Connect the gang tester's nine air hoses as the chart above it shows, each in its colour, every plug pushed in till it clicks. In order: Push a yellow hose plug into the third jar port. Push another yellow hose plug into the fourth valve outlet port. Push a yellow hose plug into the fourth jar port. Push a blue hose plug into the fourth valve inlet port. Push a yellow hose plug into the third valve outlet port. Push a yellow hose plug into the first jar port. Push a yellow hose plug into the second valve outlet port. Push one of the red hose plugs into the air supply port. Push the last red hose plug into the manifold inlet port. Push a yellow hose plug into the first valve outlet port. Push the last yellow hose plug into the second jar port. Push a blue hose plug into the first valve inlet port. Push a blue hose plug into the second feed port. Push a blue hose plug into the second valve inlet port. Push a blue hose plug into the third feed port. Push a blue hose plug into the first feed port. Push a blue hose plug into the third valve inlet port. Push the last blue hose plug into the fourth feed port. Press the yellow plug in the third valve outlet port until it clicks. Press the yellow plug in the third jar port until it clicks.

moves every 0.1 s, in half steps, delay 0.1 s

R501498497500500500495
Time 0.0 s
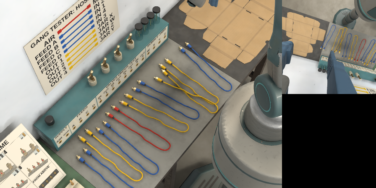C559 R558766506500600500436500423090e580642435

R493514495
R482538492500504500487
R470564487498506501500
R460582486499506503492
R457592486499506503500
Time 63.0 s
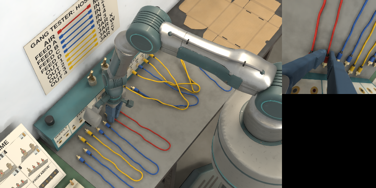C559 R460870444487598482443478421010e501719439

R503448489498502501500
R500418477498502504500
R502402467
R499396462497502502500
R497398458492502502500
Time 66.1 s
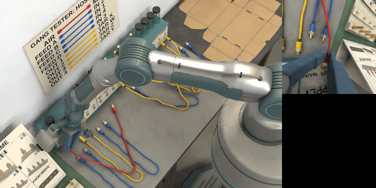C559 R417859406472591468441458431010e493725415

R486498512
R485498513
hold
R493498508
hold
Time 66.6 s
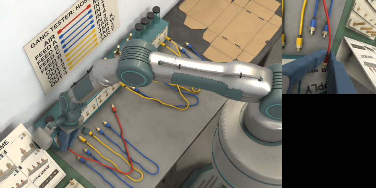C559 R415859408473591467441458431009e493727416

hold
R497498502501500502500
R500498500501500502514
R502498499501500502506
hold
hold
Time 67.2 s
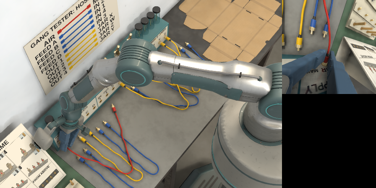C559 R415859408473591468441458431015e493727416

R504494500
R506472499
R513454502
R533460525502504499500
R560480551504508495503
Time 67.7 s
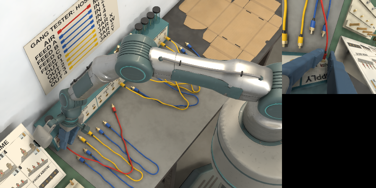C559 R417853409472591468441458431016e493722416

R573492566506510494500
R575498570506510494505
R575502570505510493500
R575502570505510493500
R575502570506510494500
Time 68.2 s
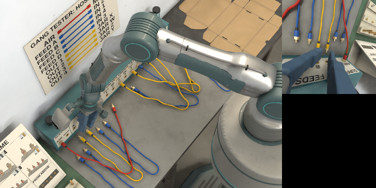C559 R435853427474593475433464435021e498711426

R577502569506508494503
R578504571505508493500
R577504569505510493500
R574502568505510493500
R572502565505510493500
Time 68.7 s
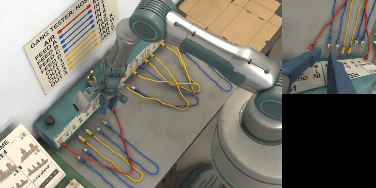C559 R455854446477596482426471440024e504706439

R561500553506508494500
R543500535504506495505
R522498518
R509498504
R504498500502500499497
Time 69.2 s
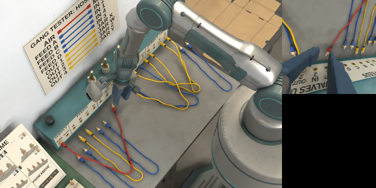C559 R466854457480597485421475443029e510704447

R503498498
hold
hold
hold
hold
hold
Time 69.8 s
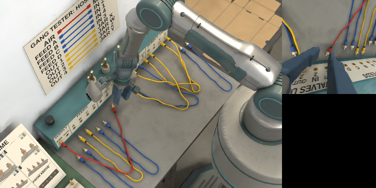C559 R466854457481597486421476443026e510703446

hold
R496500493499508503500
R488500486498518504495
R481502479498526504500
R477506476499532505500
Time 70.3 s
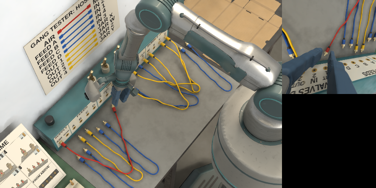C559 R464855455478597487417474451021e509704446

R483528482499526505500
R489552488498516504500
R497562495499508503500
R502554499501504502503
R503534501500500500503
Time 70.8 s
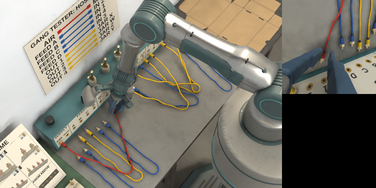C559 R460867451473596490410471467021e505713443

R502518499500500500503
R503508501501500502497
hold
R502508499
hold
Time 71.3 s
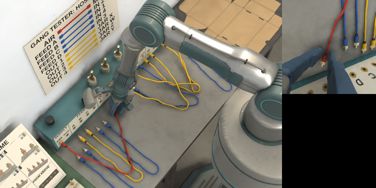C559 R460869451474596490410472467022e504717443

hold
hold
hold
hold
hold
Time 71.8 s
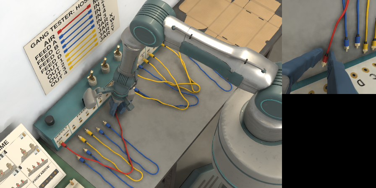C559 R461870452474596490410472467019e504717443

R496506498499500503481
hold
hold
hold
hold
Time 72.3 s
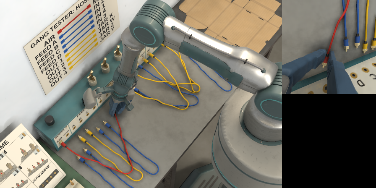C559 R460870452473596490410471467010e504718444

hold
R500480493500498500500
R501454486500496500500
R508424474500492500500
R513408462498490501500
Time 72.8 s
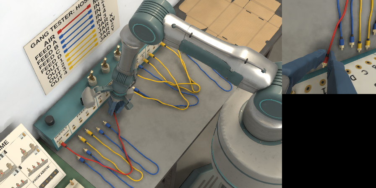C559 R460864450473596490411471465010e504713442

R512404456498488501500
R508406454498486501500
R500412447498484501500
R489420437498482501500
R472436428498478501500
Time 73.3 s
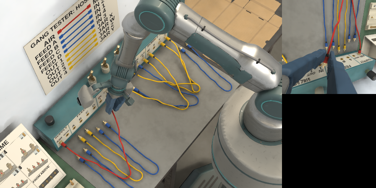C559 R459837436473595485417470453010e509687431

R458454423497476502500
R445478421497476502500
R437496423498476504500
R432518431498476504500
R430534443498478504500
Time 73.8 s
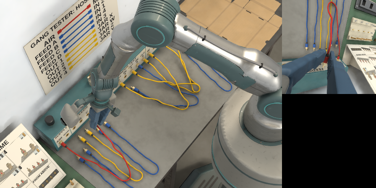C559 R446833417476595479429468437010e506686420

R434554466498482504500
R441570486498486504500
R450576501498492504500
R459574510498496504500
R472562512499498503500
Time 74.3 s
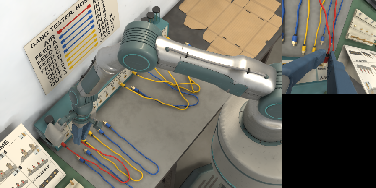C559 R428852411479594474439466428010e495712416

R484546512
R493524508
R500506504
hold
hold
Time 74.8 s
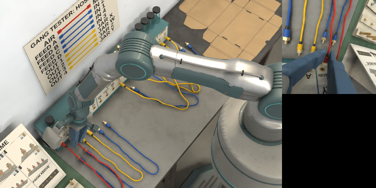C559 R425859412478594474439466428010e494720417

R500498504
R497500506
R495498507
R494498510
R493496511
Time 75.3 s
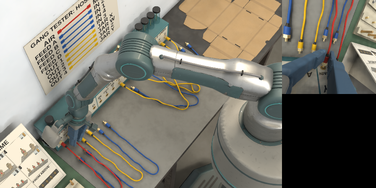C559 R424859414478594474439466428010e494721418

R491496512
R489496513
R487496514
R489496513501500502500
hold
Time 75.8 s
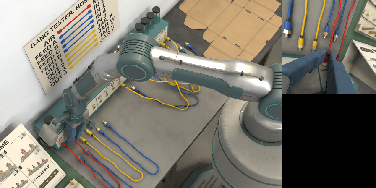C559 R422859415479594473439466428010e494724419

hold
R499496503
R502496499501500502514
R502496499501500502506
hold
hold
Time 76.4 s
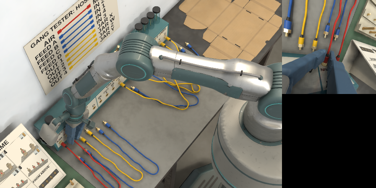C559 R422859415478594474440466428012e494723419

R506492499
R506476499
R509460499502500499504
R530462513509500492500
R554478529517500486508
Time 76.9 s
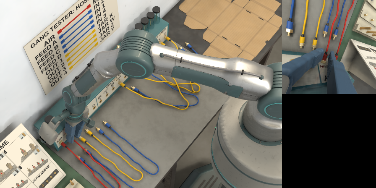C559 R423854416479595475439467427016e494716418

R564494539521500481500
R565502541523498480500
R554504533519498485500
R539502524515500489500
R521500513508500493500
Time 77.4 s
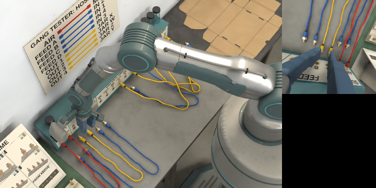C559 R437853424492599491437488423024e496711418

R509496504502500496505
hold
R503498501
hold
R503498501500500500497
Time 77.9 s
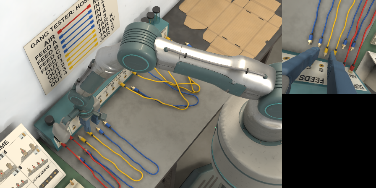C559 R439854426496600494437493423029e496711417

hold
hold
R501520495500500500491
R499544491
R502558492
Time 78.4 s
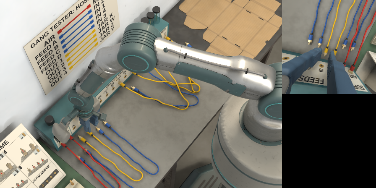C559 R439855426496600494437493423017e495712417

R503554498501500502500
R504540500
R503526501
R503516501
R503512501
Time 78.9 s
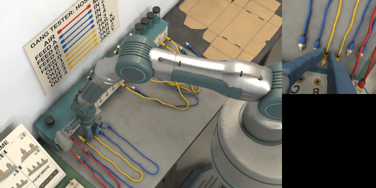C559 R439869425496600495437493423017e493724417

hold
R503502501
hold
hold
R503502498487500510503
R503502498477500520503
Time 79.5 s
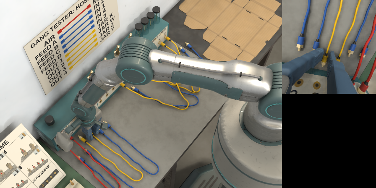C559 R439870425496600495437493423017e493726417

R503502501483500514503
R503502501494500506480
hold
hold
hold
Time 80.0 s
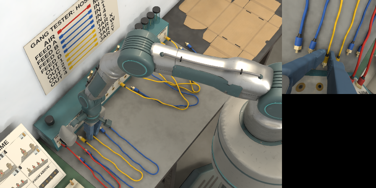C559 R439870425486598483438478424010e494725422

hold
hold
R510478501
R519452501502502499500
R531422498
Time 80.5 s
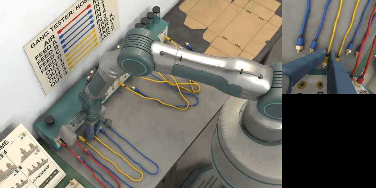C559 R440866425486598484438479425010e495719422

R545408497502500496500
R554404501504500495500
R559412510504500495500
R566428531504500495500
R572448553505500493500
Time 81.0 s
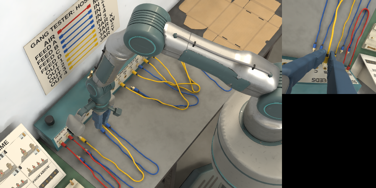C559 R452844426488598487437482424010e501698422

R572474569507500492500
R565498580507500492500
R546526587507500492500
R524546585506500494500
R502562571505500497500
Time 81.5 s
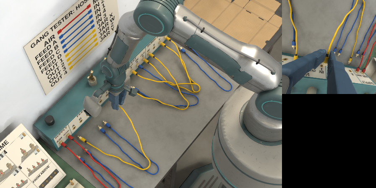C559 R467844446494600492436490424010e508691433

R487568554
R482562533504500500500
R486548520
R493524508
R499506503
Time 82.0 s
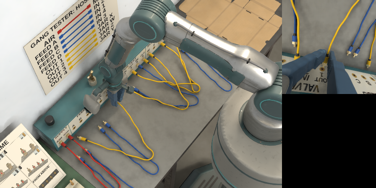C559 R464860457496600495436493423010e505709441

hold
hold
R499498503
R495498507
R493496508
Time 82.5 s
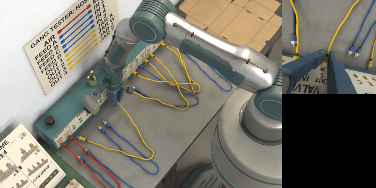C559 R463860458495600495436493423010e504710441

R492496509
R492498509
R490498510
R486496512
R485496513
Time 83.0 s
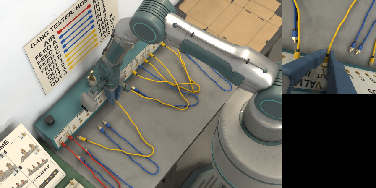C559 R461860460496600495436493424010e504711442

hold
R492498509
hold
hold
hold
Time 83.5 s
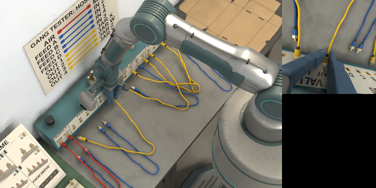C559 R460860461496600495436493424010e504713442

hold
R497496502
R500498500501500502514
R501498497500500500506
hold
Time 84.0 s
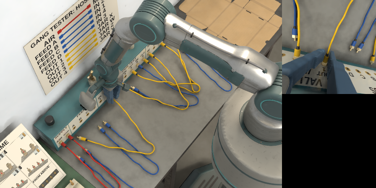C559 R460860461495600495436493424021e504712442

hold
hold
R504496500
R503492501
R502476496
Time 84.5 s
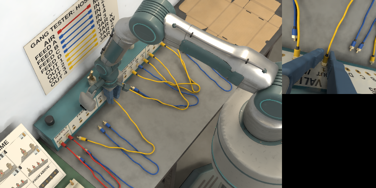C559 R460860460496600495436493424016e504712442

R500458488499498503500
R484462465498496504505
R465476439493492504500
R453492423491490505500
R450498421492490507504
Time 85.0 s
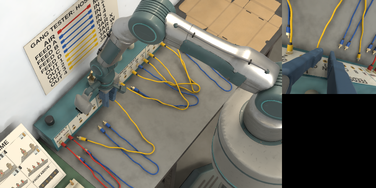C559 R454853451493599491439489421021e504706437

R450500421491490508500
R451500422490488506500
R452500424490488506500
R455502427491490508503
R463500440492492507500
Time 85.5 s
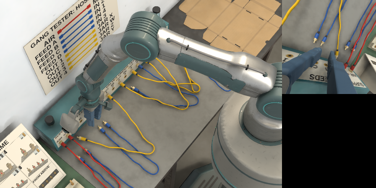C559 R439854428489598482449479416026e497711424

R473498458493494504500
R488498479
hold
hold
R503496501
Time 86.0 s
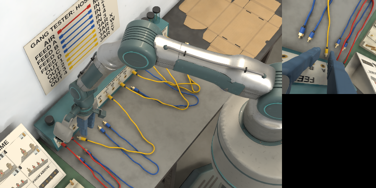C559 R435854422488597479452476416026e496713421

R502496499500500500503
R500498496505494497500
R499502491511488496494
R498504485517480493500
R498508485518478492492
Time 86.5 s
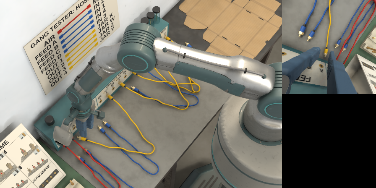C559 R434855420493599485459484410020e495714417

R498532489517482493500
R500556496511488496500
R501560497
R502550499
R504532500
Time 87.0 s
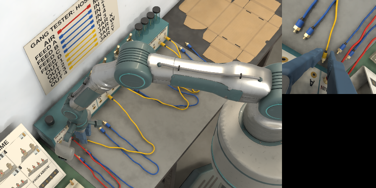C559 R434867418498600493467493406019e492725413

R503518501
hold
hold
R502502499485500506496
R502502499471500510500
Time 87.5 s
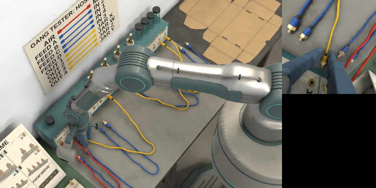C559 R434870418497600492467492406019e492729413

R503500501479500508500
hold
R502500499500500500485
hold
hold
